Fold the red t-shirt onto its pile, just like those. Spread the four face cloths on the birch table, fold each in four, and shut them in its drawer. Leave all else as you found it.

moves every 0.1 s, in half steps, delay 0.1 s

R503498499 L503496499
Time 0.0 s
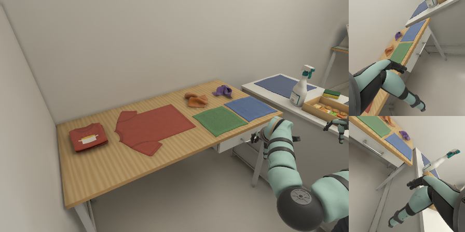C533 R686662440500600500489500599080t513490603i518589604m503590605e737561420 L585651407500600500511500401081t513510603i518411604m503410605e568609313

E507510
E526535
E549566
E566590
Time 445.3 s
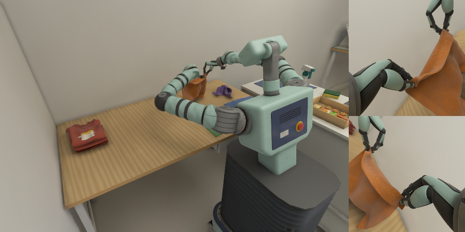C533 R550635589464591520419459543000t512532605i518544605m503541607e655609551 L511636559489591540523541412000t515466605i518453606m503456605e483618457

R502460496508520512500 L481458507514512502500
R502458496508520512500 L486458507514512502500
R501458494509518513500 L487458505514510502500
R501462494510516511500 L488458503514508502500
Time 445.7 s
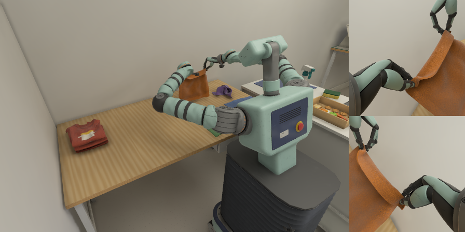C533 R549626589460586531431449552000t512533605i518544605m503541607e656608551 L507627561491586550513551415000t515466605i518453606m503456605e481618454

R500464496508514510500e491494500 L491460505513508501500e498492495
R500468496507512508500 L493464506513508501500
R502470496508512506500 L494468504511506501500
R502476496506508505500 L497476501509504500500
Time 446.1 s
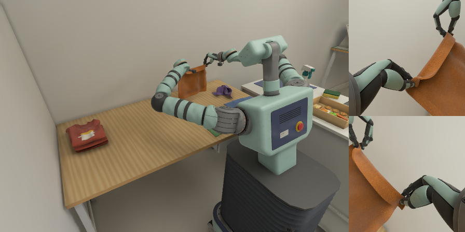C533 R549618589457581541441441555000t512533605i518544605m503541607e656606551 L504618563494581559507559420000t515466605i518453607m503456605e480616452

R501488498501504503500
R501496498 L501496498
hold
hold
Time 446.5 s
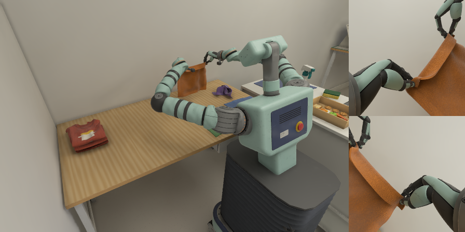C533 R549615589457579544445438556000t512533605i518544605m503541607e655606551 L504616563495578562506562422000t515466605i518453607m503456605e480616452

hold
hold
hold
hold
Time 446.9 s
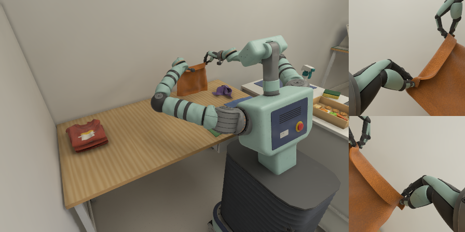C533 R549615589457579544445438556000t512533605i518544605m503541607e655606551 L504616563495578562506562422000t515466605i518453607m503456605e480616452

B496506500
B490515500
B484523499
B479532500
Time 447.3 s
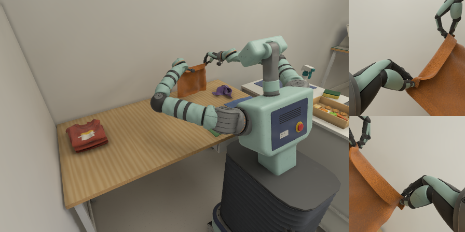C533 R548616587457579544445439557000t512533605i518544605m503541607e653606547 L503616562495579561506562421000t515466605i518453607m503456605e479616448

B474540500
B470545500
B467549500
B465552500
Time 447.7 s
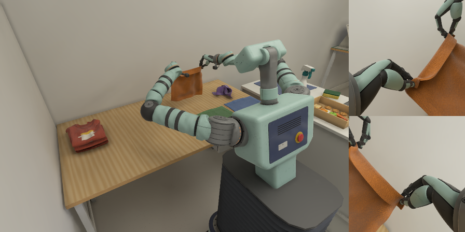C533 R538615567457579544445438556000t512533605i518544605m503541607e644606529 L493616542495578562506562422000t515466605i518453607m503456605e469616430

B464553499
B465553499
B467550500
B469546500
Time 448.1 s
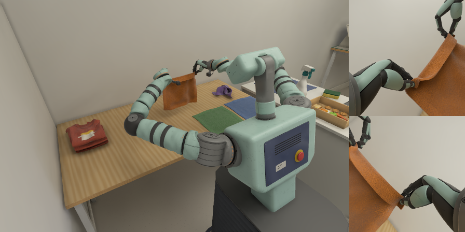C533 R526615542457579544445438556000t512533605i518544605m503541607e632606504 L480615517495578562506562422000t515466605i518453607m503456605e457616405

B473540500
B478533500
B483525500
B489516500
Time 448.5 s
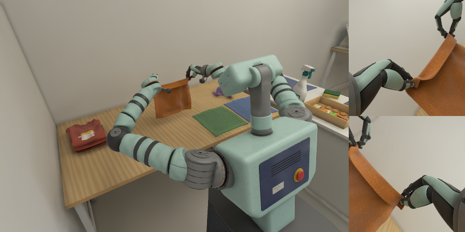C533 R515615522457579544445438556000t512533605i518544605m503541607e621606485 L470615497495578562506562422000t515466605i518453607m503456605e447616386

hold
hold
hold
hold
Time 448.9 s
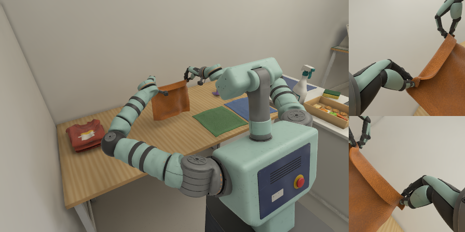C533 R513616518457579544445439557000t512533605i518544605m503541607e619606480 L468616493495578562506562422000t515466605i518453607m503456605e445616382

hold
hold
L502496496
hold
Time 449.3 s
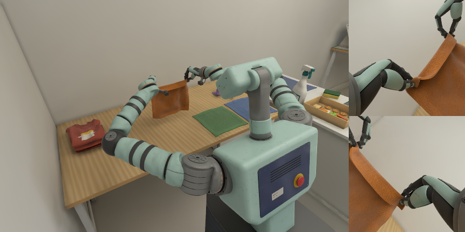C533 R513615518457579544445438556000t512533605i518544605m503541607e619606480 L468615493495578562506562422000t515466605i518453607m503456605e445616381

hold
hold
hold
hold
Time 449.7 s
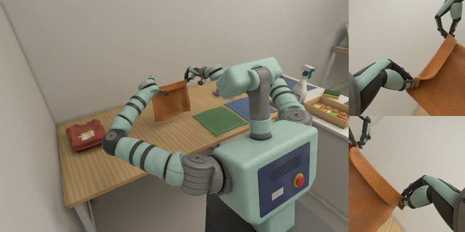C533 R514616519457579544445439557000t512533605i518544605m503541607e619606480 L468616493495578562506562422000t515466605i518453607m503456605e445616382

hold
hold
hold
hold
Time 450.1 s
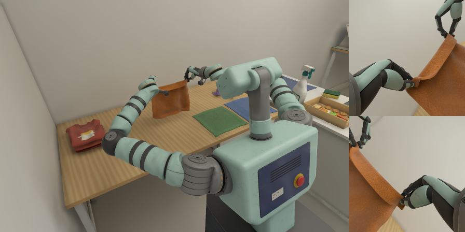C533 R514615519457579544445438557000t512533605i518544605m503541607e619606480 L468616493495578562506562422000t515466605i518453607m503456605e445616382

hold
hold
hold
hold
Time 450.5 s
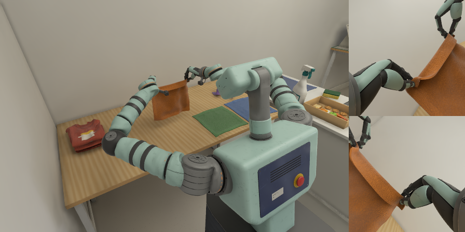C533 R514615518457579544445438557000t512533605i518544605m503541607e619606480 L468616493495578562506562422000t515466605i518453607m503456605e445616382

hold
hold
hold
hold
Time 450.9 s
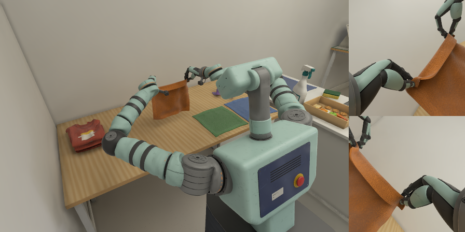C533 R514616519457579544445439557000t512533605i518544605m503541607e619606480 L468616493495578562506562422000t515466605i518453607m503456605e445616382

hold
hold
hold
hold
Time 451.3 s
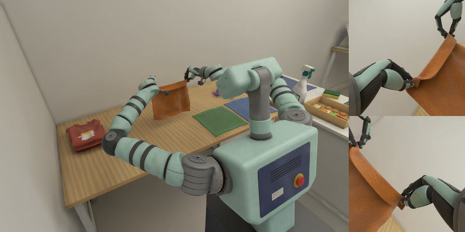C533 R514616519457579544445438557000t512533605i518544605m503541607e619606480 L468616493495578562506562422000t515466605i518453607m503456605e445616382

hold
hold
hold
hold
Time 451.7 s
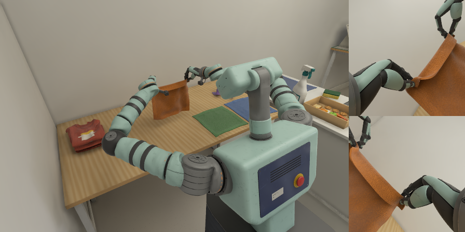C533 R514615519457579544445438557000t512533605i518544605m503541607e619606480 L468616493495578562506562422000t515466605i518453607m503456605e445616382

hold
hold
hold
hold
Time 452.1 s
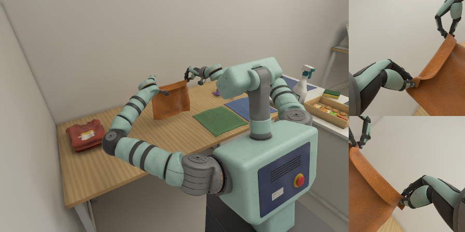C533 R514616519457579544445439557000t512533605i518544605m503541607e619606480 L468616493495578562506562422000t515466605i518453607m503456605e445616382

hold
R500498500 L500498500
R495502511502500501500 L495504511502500501500
R489510524503500503500 L489510524504500500500
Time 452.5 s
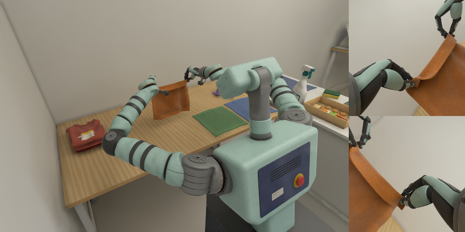C533 R513616519457579544445438557000t512533605i518544605m503541607e619606480 L468616494495578562506562422000t515466605i518453607m503456605e445616382

R487516529503500503500 L487514529
R487518529503500503500 L487518529
R488522525 L489522524502500501500
R492524518 L493526516
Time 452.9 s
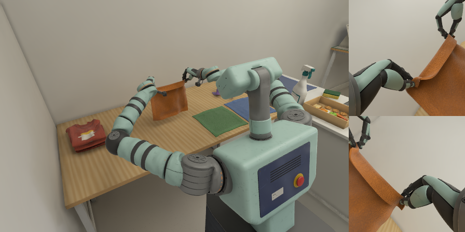C533 R510619525456577545446437555000t512533605i518544605m503541607e616610481 L465619500495577563506563423000t515466605i518453607m503456605e447619386

R497532507 L497530507
R502538501500500500500 L500538500
R504544495499500497500 L502544495496498498500
R504546491495500496500 L506544492494500499500
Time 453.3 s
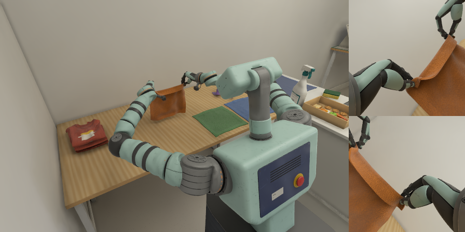C533 R509627528455577545446436555000t512533605i518544605m503541607e615615481 L464627503495577564506564423000t515466605i518452607m503456605e447624387

R507544484494500495500e502512501 L509542484493502501500
R513538475494500493500 L513538477492502499500
R519536467494502493500 L519536469492502499500
R523534460494502495500 L523534460491502500500
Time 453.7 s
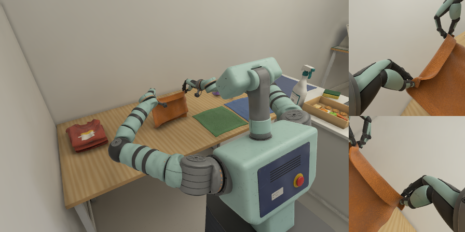C533 R511638525459581543444441558000t512533605i518544605m503541607e616618482 L466638500496581559506559420000t515466605i518453607m503456605e446628385

R525532454492504494500 L525534454489502499500e490504478
R528534449491504491500 L529532452489504499500
R528532449493504492500 L530530450489504499500
R528532449493504492500 L530532450487504499500
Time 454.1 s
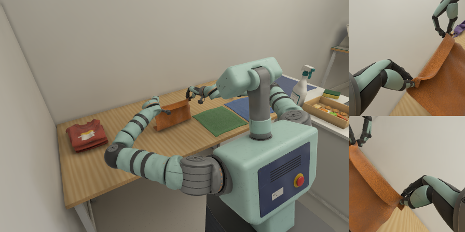C533 R516646515464585539443447562000t512533605i518544605m503541607e621621481 L471646490497584554504554416000t515466605i518453607m503456605e444630379

R526532453491504491500 L527532455487504499500
R524534456491504491500e507504499 L524534456487504499500
R524534458491504491500e504502500 L524534458487504499500
R524532458491504491500 L523534460487502500500
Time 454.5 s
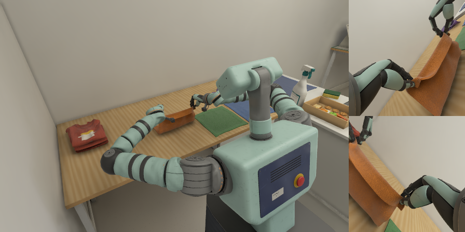C533 R522655505470589535442454567000t512533605i518544605m503541607e624623481 L477654480499589546502546411000t515466605i518453607m504456605e442631374

R524532458490504493500 L525532461488502501500
R523532460490504493500 L524530462489502499500
R523530460491504491500 L522530462487502499500
R523526460491504491500 L522528462487502500500
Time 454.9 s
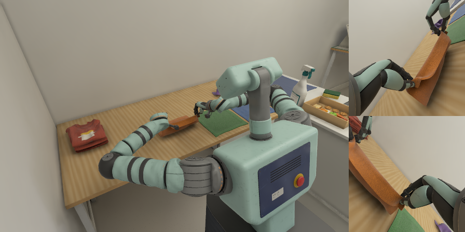C533 R527663496476593529442462572000t512533605i518544605m503541607e625625481 L482662471500593538501538407000t515466605i518453606m504456605e441633370

R522524462491504491500 L521526463487502500500
R519522463491504491500 L520522465487502500500
R518518464488504492500 L520518465487502500500
R519514467488504492500e496496500 L521514468487504500500
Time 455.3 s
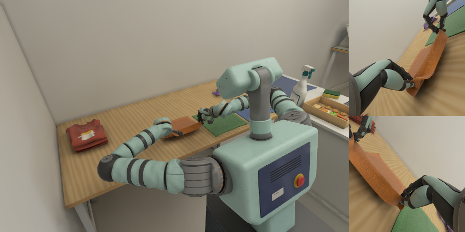C533 R532669487483596523442471576000t512533605i518544605m503541607e625627481 L486669463500596529499529404000t515466605i518453606m504456605e441633369

R519512467490504493500e496494500 L520512470487504500500
R516510470490504493500 L518510471487502500500
R515508472491504491500 L517510473487502499500
R513506477492504494500 L513508477489504499500
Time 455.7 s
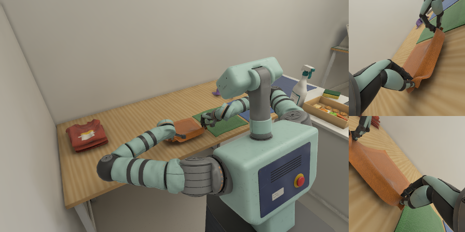C533 R536673480488598515443481580000t512533605i518544605m503541607e625626481 L491672456500598519497519402000t515466605i518453606m504456605e440632368

R508502486495502498500 L508502486
hold
hold
hold
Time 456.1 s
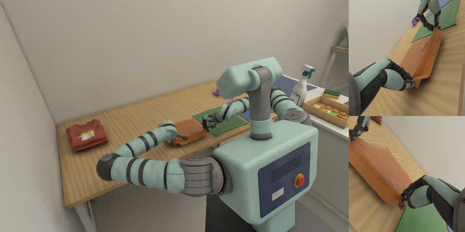C533 R538674477492599512444485581000t512533605i518544605m503541607e624626481 L492674453501599514495515401000t515466605i518453606m504456605e440632368

hold
hold
L501496498
R500496500
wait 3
R494500493497502497500 L495500496496500500500
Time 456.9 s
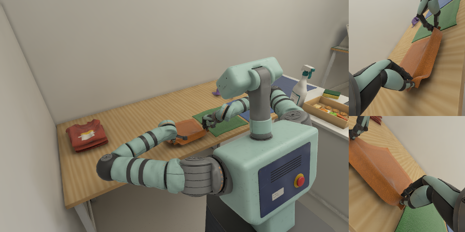C533 R538674477492599512444486581000t512533605i518544605m503541607e624626481 L492674453501599515495515401000t515466605i518453606m504456605e440632368

R489506491494502495500 L489504491491500500500
R485508489494500495500 L485508489491500500500
R485510489492500494500 L487512490489500499500
R486514492492500494500 L492514494488500501500
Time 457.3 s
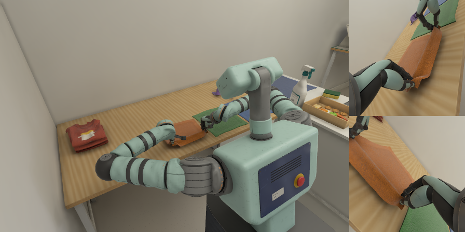C533 R536675475495600508444490582000t512533605i518544605m503541607e620626481 L490675451501600510495510401000t515466605i518453606m504456605e440631367

R491514496492500494500 L495514498488500501500
R496514498492500494500 L496514498490500502500
R497510501493500497500 L498510499493500501500
R498506499496500498500 L500504500496500500500e502496510
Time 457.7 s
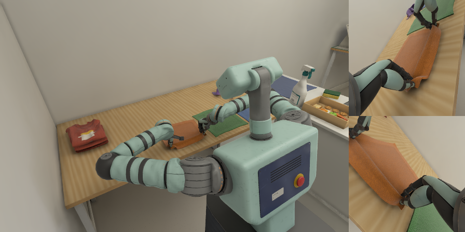C533 R533679474500600502444498583000t512533605i518544605m503541607e617628481 L488679450500600501495501400000t515466605i518453606m504456605e440630368

hold
hold
hold
R501496498t505531483i498483490m502488492 Lt502468482i498523488m501508495
Rt503513494i499497497m501502497 Lt500487493i499508495m500497498
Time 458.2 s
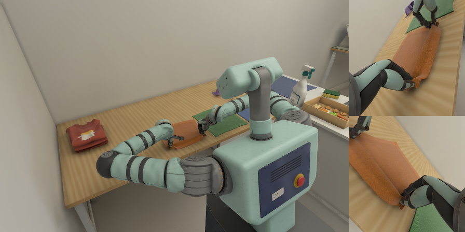C533 R533680474500600500444500583000t512533605i518544605m503541607e616628481 L488680450500600499495499400000t515466605i518453606m504456605e440630369

R503494499t501491499i500514500m501517498 L501496498t498511499i500488499m500485500
Rt501482500i500519501m501520500 L503494499t497520500i500484500m499481501
R501496498t501478501i500519501m501516499 L503494499t498522500i500484499m499482501
Rt500485500i500511500m500511499 Lt499515500i500490499m500491500
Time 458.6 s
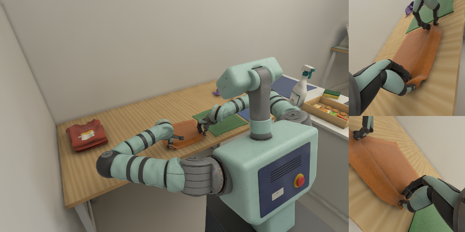C533 R533680475500600500444500583021t512524604i518558605m503557606e616628481 L488680450500600499495499400023t513477605i518441606m504441605e440630369

Rt500494500i500503500m500505499 Lt500505500i500497500
Rt500499500m500502500 Lm500501500
Rt500501500 Lt500499500i500501500
hold
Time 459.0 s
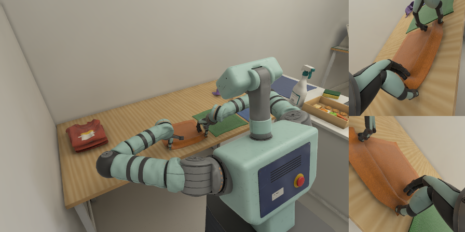C533 R533680474500600500444500583037t513514604i518564605m504564605e616628481 L488680450500600499495499400037t513486605i518436605m503436605e440629369

hold
R503476499502498501500 L501480498503498499500
R502454501505494504500 L501460498504496500500
R501444503506492505500 L498448499506496501500
R502442505505492504500 L495446502508496501500
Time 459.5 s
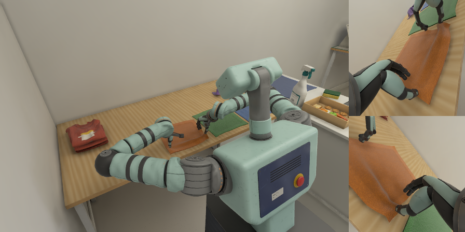C533 R533674475498600502441497581036t513515604i518564606m504564605e617625481 L488674451500600502497502400036t513485604i518436605m503437605e440627369

R503448512505492504500 L494450504509494500500
R503454521506490505500 L490454508507492499500
R508458536505488504500 L479458517506492501500
R511460549505488504500 L471458524506492501500
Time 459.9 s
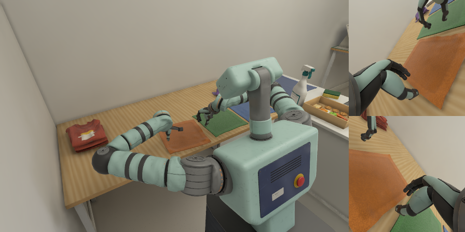C533 R533663479495600506436492576036t513515604i518564606m504564605e622620481 L485664452500600508502508400036t513485604i518436605m503437605e439622367

R514464561505488504500 L462462531506490501500
R514468570505488504500 L456466535506488501500
R514476575505488504500 L454472538504488502500
R514482575503490503500 L453480540504490502500
